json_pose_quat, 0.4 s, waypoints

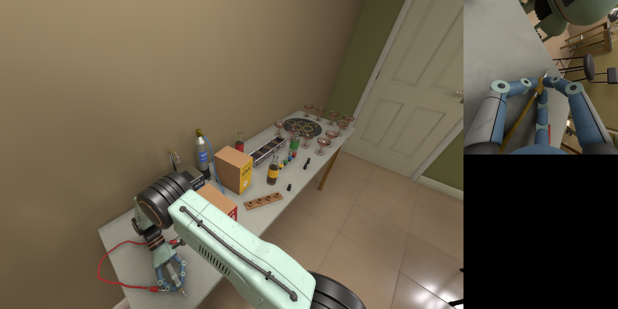R 324 174 15, -82 -4 -56, -33 85 41, 13, tips 0 -14 143, 11 6 147, -13 12 145. Base. Head -38 38. Camera 37 155 772, 62 -48 -62, -62 -79 0
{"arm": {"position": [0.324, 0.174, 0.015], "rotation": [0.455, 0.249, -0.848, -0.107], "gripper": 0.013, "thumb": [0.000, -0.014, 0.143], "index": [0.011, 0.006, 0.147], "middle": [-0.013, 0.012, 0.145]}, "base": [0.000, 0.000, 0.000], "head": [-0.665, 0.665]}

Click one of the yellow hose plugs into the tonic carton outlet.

{"arm": {"position": [0.325, 0.176, 0.016], "rotation": [0.451, 0.251, -0.849, -0.109], "gripper": 0.000, "thumb": [0.000, -0.013, 0.143], "index": [0.002, 0.001, 0.141], "middle": [-0.008, 0.005, 0.142]}}
